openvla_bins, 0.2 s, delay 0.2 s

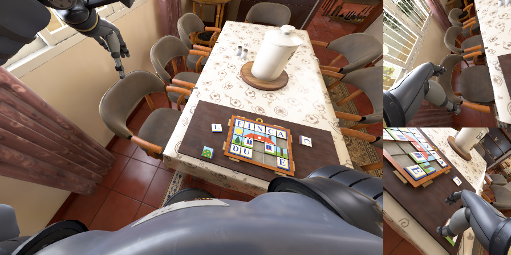R 590 246 546, -1 52 85, 6 -85 52, 70, tips 15 4 124, 23 89 126, 7 89 125, -10 40 66, -21 39 60. L -215 -203 404, 0 54 84, 18 83 -53, 96, tips 15 12 123, 21 -106 124, 4 -106 125, -13 -107 122, -28 -104 102. Base. Camera 653, 0 -54 -84

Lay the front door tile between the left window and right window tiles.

140 135 127 127 136 144 187 128 128 128 128 128 128 128 128 128 128 128 128 128 128 128 128 128 128 128 128 128 255 128 128 128 128 128 128 128 128 128 128 128 128 128 128 128 128 128 128
